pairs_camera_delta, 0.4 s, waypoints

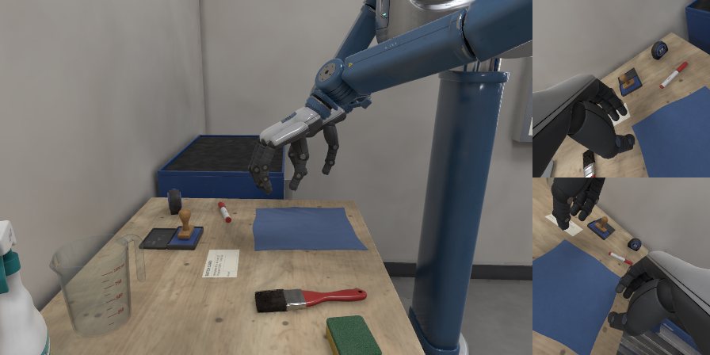R 146 -27 1151, 1 96 29, -100 2 -2, 44, tips 21 34 177, 30 99 178, 5 99 178, -18 100 173, -39 103 155. L 35 14 948, -1 96 29, 100 -1 7, 44, tips 22 -34 177, 30 -99 178, 5 -99 178, -18 -100 173, -39 -103 155. Camera 462, 0 -95 -30

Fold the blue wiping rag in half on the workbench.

R: position x=+0 y=+0 z=+0 rotation rx=+0.0 ry=+0.0 rz=+0.1 grip=-1 thumb thumb_x=+0 thumb_y=-1 thumb_z=+0 index index_x=+0 index_y=+0 index_z=+0 middle middle_x=+0 middle_y=+0 middle_z=+0 little little_x=+0 little_y=+0 little_z=+0 | L: position x=+114 y=+28 z=-1 rotation rx=+0.2 ry=+2.4 rz=-0.2 grip=+1 thumb thumb_x=+0 thumb_y=+0 thumb_z=+0 middle middle_x=+0 middle_y=-1 middle_z=-1 little little_x=+0 little_y=+0 little_z=+0
